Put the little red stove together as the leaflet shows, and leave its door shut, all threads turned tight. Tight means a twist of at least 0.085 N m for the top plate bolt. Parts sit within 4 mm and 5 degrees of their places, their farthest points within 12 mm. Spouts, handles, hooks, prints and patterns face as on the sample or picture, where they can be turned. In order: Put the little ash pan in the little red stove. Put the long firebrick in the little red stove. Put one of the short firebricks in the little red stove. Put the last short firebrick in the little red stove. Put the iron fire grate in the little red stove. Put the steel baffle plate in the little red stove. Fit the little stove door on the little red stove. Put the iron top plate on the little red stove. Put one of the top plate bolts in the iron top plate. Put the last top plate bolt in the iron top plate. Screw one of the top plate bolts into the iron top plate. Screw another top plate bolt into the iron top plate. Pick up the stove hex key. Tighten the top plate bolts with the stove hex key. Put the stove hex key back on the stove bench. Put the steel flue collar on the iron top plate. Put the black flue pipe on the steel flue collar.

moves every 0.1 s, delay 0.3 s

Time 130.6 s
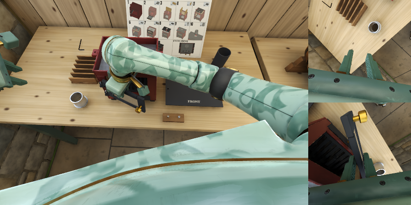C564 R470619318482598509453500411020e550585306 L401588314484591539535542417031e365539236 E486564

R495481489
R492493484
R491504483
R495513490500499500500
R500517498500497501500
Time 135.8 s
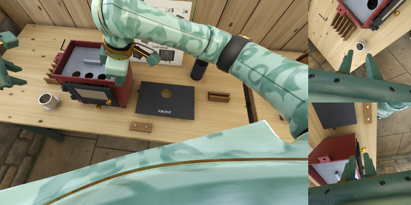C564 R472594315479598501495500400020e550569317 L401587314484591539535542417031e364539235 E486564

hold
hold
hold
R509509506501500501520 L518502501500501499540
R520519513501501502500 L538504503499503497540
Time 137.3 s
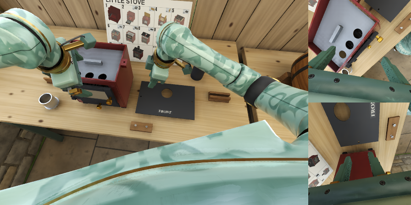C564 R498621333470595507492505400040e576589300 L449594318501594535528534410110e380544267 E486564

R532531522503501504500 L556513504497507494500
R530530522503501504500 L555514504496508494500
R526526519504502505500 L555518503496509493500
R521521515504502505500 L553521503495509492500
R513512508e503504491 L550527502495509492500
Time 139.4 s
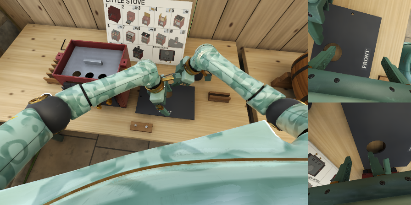C564 R523646350460590516487512402040e592593285 L517645321542590495487500401110e437581280 E486564

R487521502 L496522500
R490518501 L497519499
R494513500 L498515500
R497509500 L500513500
R497507500 L500513500
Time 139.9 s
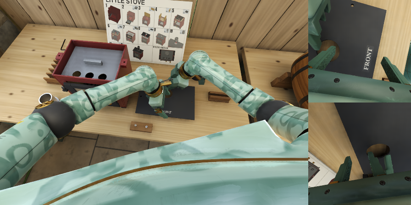C564 R518655351460590516487512402040e586596285 L515654321542590495487500401110e439583278 E486564

R496507500 L500509500
R497508501
R498506501 L500500499
hold
hold
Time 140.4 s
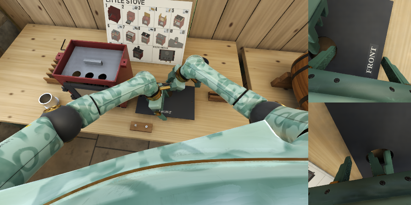C564 R516660351460590516487512402040e582598285 L515660321542590495487500401110e443585276 E486564

L500500500
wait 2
R500500499500500500460 L500499500500499500460
L500499500500499500460
L499500499500500500460
L499500499500500501490
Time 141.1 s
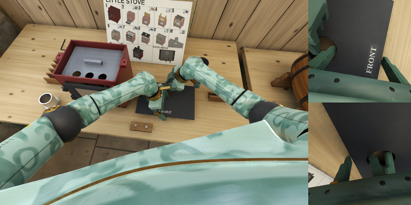C564 R515661351460590516487512402040e581598285 L515660321542590495487500401110e443586276 E486564

L499500499500500501490
L499500499500500500490
R501495500 L500495500
R501486500 L500487500
R501475500 L500475500
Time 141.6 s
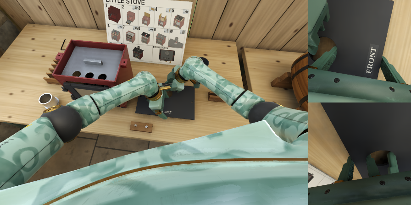C564 R515661351460590516487512402028e581598285 L515660321542591495488500401098e443586276 E486564

R501467499 L500467499
R502463499 L502463499
R503458500 L502455500
R504452500 L502451500
R504451500 L502450501
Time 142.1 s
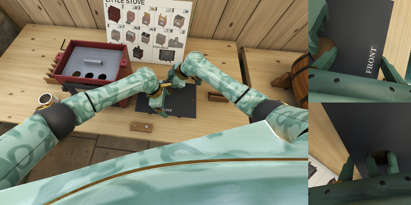C564 R516653351460590516487512402028e584596286 L516652320542591496488501401098e439583278 E486564

R503451500e509488510 L501451501
R502452501e507487511 L500450501
R501452501e507484514 L499451502
R501453501e507482515 L499451502
R498453502e504482517 L497451502
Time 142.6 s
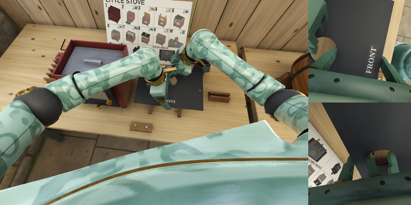C564 R517630351461590516486512402028e590590291 L517630321541591496487501401098e433575284 E486564

R493453502e499481519 L492452503
R484460503e490484520 L482458504
R471470505e478489521 L470468505
R462482506 L460479507
R457490507 L456488507
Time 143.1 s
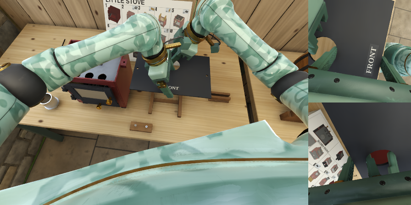C564 R516607352461591516486511402028e591581300 L516606322541591496487501401098e429562290 E486564

R457495507501499502500 L455493507
R457497506 L456495506
R457497507 L456495506499499499500
R457497507 L456495506
R457497506 L456496506
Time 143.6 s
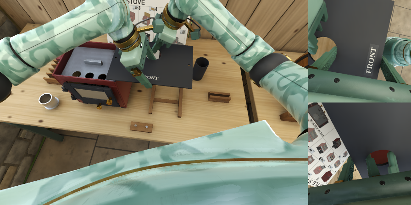C564 R497599356461591516486511402028e575577310 L496598325541591495487501401098e414557287 E486564

R456497506 L455496506
R456497506 L455496506
R457497507 L456495506
R457497507 L456496506
R457497507 L456496506
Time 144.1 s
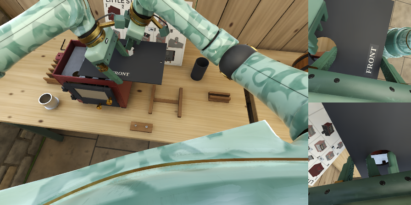C564 R473599359461591515486511402028e553573315 L472599329541591495487501401098e400557280 E486564

R459497506 L458496505
R461497506 L460495504
R472497504 L471495503
R489497502 L487495500
hold
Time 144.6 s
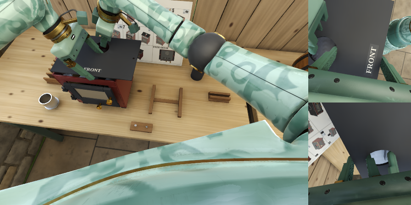C564 R449599363460591515487510401028e530564314 L449599333541591495487500401098e391555273 E486564

hold
R502497500
R500500501 L499498499
R501503503 L500502501
R502506503 L502504501499499499500
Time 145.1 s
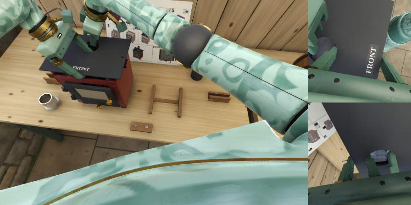C564 R442599364460590515487510401028e522559312 L441599334541591495487500401097e388555271 E486564

R502505502 L501503500
R501505501 L501503499
R501504500 L500503498
R501503500 L501502498
R501502500502499500500
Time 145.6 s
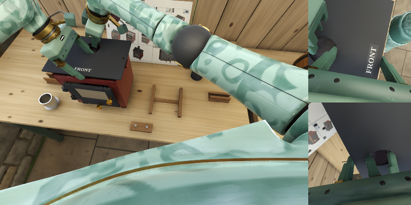C564 R442602365460591515487510401028e521559312 L441602335541591495487500401097e389556272 E486564

hold
hold
hold
R501501500504499500500 L501503498503499499500
R501503500 L501505498504499499500
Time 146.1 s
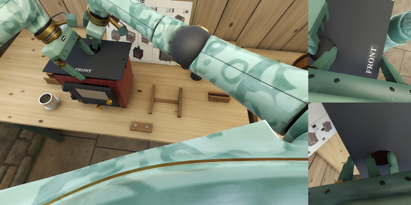C564 R442604365460591514487509401028e521559311 L441603336541591492487498401097e390556273 E486564

R501504500504499500500 L501508498
R501505500504499500500 L501509498506498498500
R501505500 L501511498
R502506500 L501512498
R502506500
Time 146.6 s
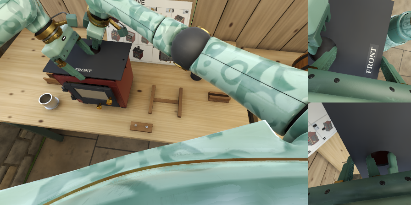C564 R441605365460590516487512402028e521560311 L441603336541591491487496401097e391556273 E486564

R502505500503499499500
hold
hold
R501507500502499499512 L502515498509498499512
hold
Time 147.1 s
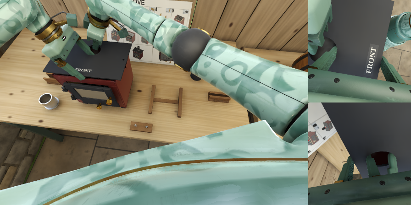C564 R441605365459590517487512402028e521560311 L441603336541591490487495401097e391556274 E486564

hold
hold
R502494499 L500494500
R504484499 L497484500
R508477498 L492477500
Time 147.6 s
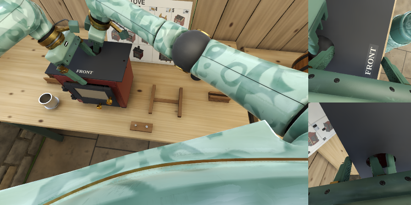C564 R442607365460590517488514402040e522561311 L442607335542591495488500401110e390559272 E486564

R514474497 L486474501500500500500
R519475496 L482474502
R522478497 L480477502
R517484497 L484483501
R508492498 L492492500
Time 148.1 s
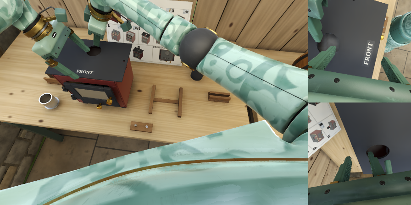C564 R446597365460590518488515402040e526562314 L437597336542591498489503401109e387555270 E486564

hold
hold
hold
R515500498502499496500 L502501487500491503460
R531499496505498493500 L504501473500480506460
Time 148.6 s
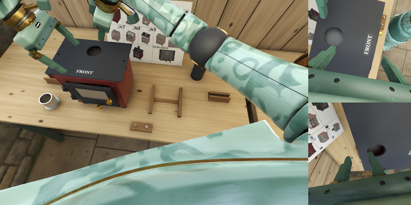C564 R452591364460590518488514402040e533563316 L431591336542591497489502401109e385551270 E486564

R544498493506498491500 L512502461499473507460
R550498492505498491500 L521504456498471507460
R553499493504498492500 L528507457497471507474
R554499493504498493500 L533511459496471507500
R554498493504499493500 L537515462495472507500
